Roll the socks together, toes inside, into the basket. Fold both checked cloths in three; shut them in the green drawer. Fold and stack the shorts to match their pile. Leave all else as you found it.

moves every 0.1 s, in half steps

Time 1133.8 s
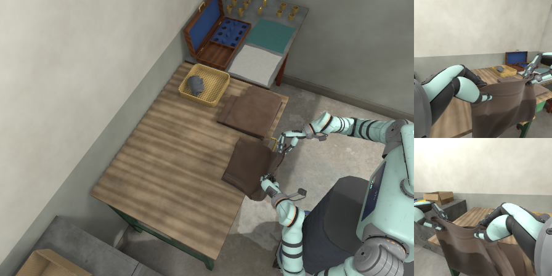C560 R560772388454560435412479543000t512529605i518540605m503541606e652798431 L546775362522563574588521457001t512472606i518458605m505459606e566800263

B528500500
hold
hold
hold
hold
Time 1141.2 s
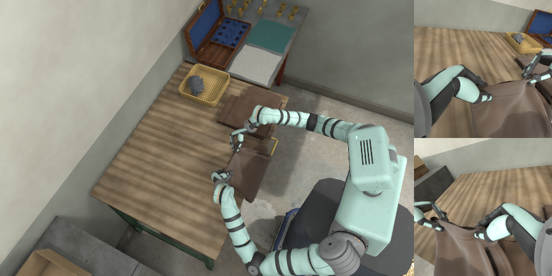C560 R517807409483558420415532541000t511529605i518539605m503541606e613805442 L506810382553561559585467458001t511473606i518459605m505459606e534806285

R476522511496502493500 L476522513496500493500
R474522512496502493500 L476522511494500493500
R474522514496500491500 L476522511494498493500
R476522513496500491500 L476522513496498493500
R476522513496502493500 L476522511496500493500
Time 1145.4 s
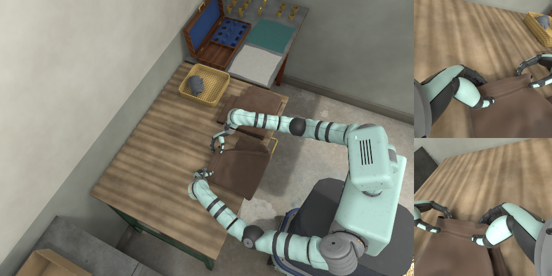C560 R498829418491554416421547539028t513519604i518560605m504559605e594795430 L486831392563556554578450462028t513481604i518440605m504441605e532797308

hold
hold
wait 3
R501496506501500504500 L497496496500500502500
R501496512503500505500 L489494494503500504500
R497494517504500507500 L482492492503500505500
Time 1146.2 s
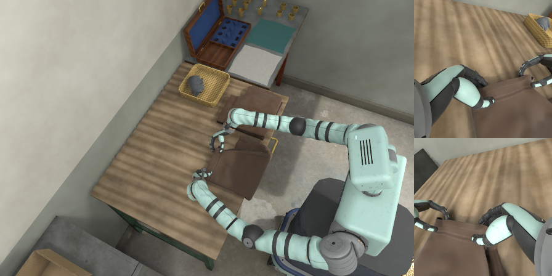C560 R497829420490555417419544539027t513520604i518559605m504559605e593795430 L484831391562556555578451462027t513481604i518441605m504441605e532796308

R497492523504500509500 L477490488504500507500
R499490525506500511500 L477490487504500509500
R503490524507500513500 L481488486504500509500
R508490521506500511500 L487486484504500507500
R512488520504502507500 L492484481504500507500
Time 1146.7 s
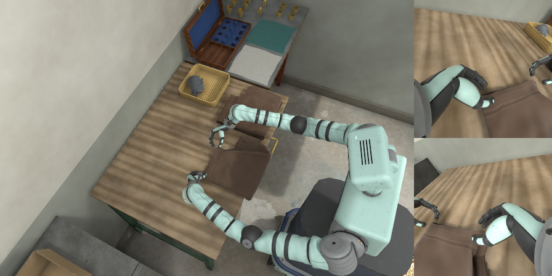C560 R497827427484558420416534541027t513520604i518559605m504559605e595795432 L478829388558559557582459460027t513481604i518441605m504441605e530794307

R514486519501502506500 L494482479504500507500
R514482518503500505500 L495482478503500505500
R516482517 L496480480503500505500
R516480517501500504500 L496478480503500505500
R515476515501500506500 L498478482503500505500
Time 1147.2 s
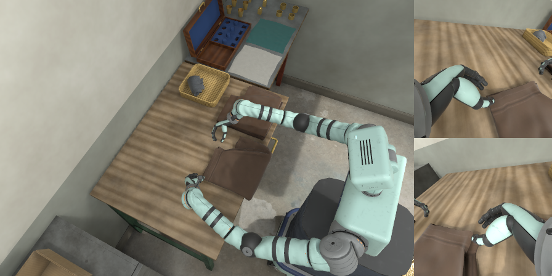C560 R500823433481559421414529542027t513520604i518559605m504559605e599797436 L476824383554561558584465459027t513481604i518441605m504441605e530796301

R518474517 L498474482503500505500
R520472516501500504500 L500472480503500505500
R519470514503500504500 L500472480503500504500
R519468512503500504500 L500470482503500504500
R519470510501498504500 L503472485503500505500
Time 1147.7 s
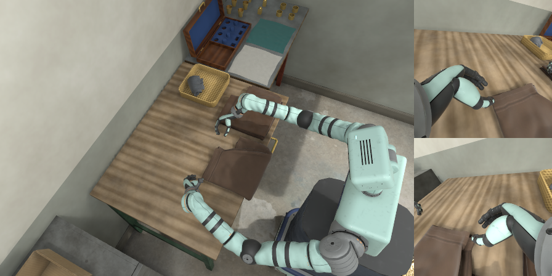C560 R504817437479560423414526543027t513520604i518559605m504559605e604797441 L475818378551562560586470458027t513481604i518441605m504441605e529797295

R518476506501498504500 L503476487
R513482503 L504482491502502502500
R509488502 L503488495
L504494497500500500500
R502496500
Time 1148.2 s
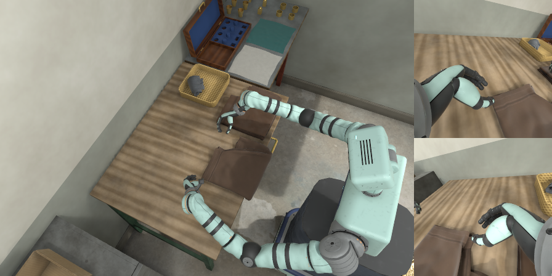C560 R506813438479560423413524543027t513520604i518559605m504559605e606797443 L475815376550562561586472458027t513481604i518441605m504441605e529797292

hold
R504496497500500502500t500497500i500503500m500503500 L504496497500500502500t500503500i500497500m500497500
R511492496503500505500t500491500i500508500m500509500 L511492494503500505500t500508500i500492500m500491500
R521486492506500509500t500486500i500513500m500514500 L520486490506500511500t500514500i500486500m500486500
R532482487507500515500t500483500i500516500m500517500 L532478485507500515500t500517500i500483500m500483500
